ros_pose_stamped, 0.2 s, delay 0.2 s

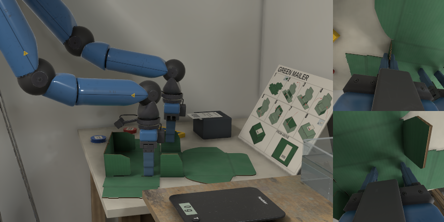R 508 -81 865, 0 0 -100, -10 -99 0, 66. L 592 96 901, -5 1 -100, -11 -99 0, 7. Base. Camera 398 -1513 1379, 11 97 -23, 99 -11 0
right_pose: {position: {x: 0.5082, y: -0.0812, z: 0.8648}, orientation: {x: 0.999, y: -0.052, z: 0.002, w: 0.000}}
right_gripper: {position: 0.0664}
left_pose: {position: {x: 0.5916, y: 0.0960, z: 0.9007}, orientation: {x: -0.998, y: 0.053, z: 0.024, w: 0.002}}
left_gripper: {position: 0.0069}
base: {forward: 0.0000, left: 0.0000, turn_left: 0.000}

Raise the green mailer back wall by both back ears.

right_pose: {position: {x: 0.5074, y: -0.0810, z: 0.8536}, orientation: {x: 0.999, y: -0.051, z: -0.001, w: -0.002}}
left_pose: {position: {x: 0.5889, y: 0.0958, z: 0.9014}, orientation: {x: -0.998, y: 0.054, z: -0.025, w: -0.001}}
left_gripper: {position: 0.0003}
